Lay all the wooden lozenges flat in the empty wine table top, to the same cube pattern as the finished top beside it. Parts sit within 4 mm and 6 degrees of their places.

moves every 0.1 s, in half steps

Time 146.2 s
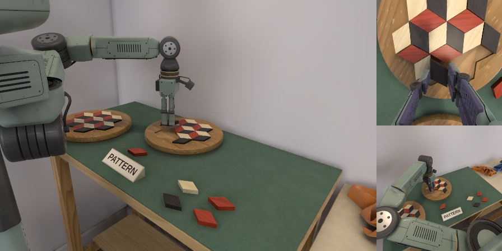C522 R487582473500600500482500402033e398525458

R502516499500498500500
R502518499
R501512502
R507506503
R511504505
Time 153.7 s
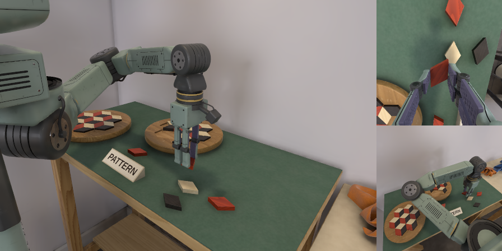C522 R503580404500600499435500424033e439534463

R477502598501528502500e410504513
R473500600502530499500e407498505
R475500599502530499500e415494499
R475500599501528502500e426498497
R477502598501528502500e432492492
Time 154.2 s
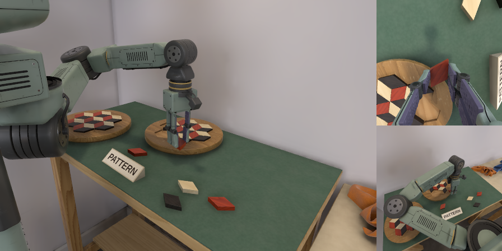C522 R497580431500600499417499444033e416534465

R477502595500528500500e441496491
R477500588502528499500
R481504576502526499500e462506494
R487506557503520501500e472484490
R491506537501514502500e483484492
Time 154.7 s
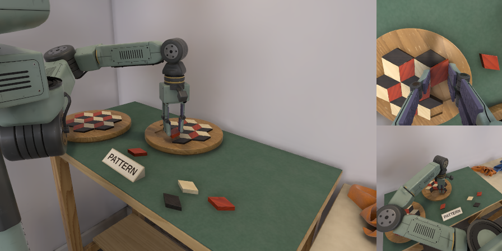C522 R492581451500600500407500463033e403534463

R496504515500508500500
R499502506
hold
hold
R501510497
R501518497
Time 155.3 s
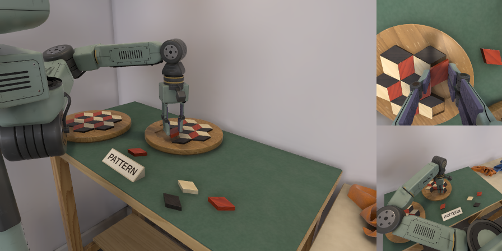C522 R491582452500600499406500465033e402534462

R502516499
R502512499
R504506499
R506504498
R504504499
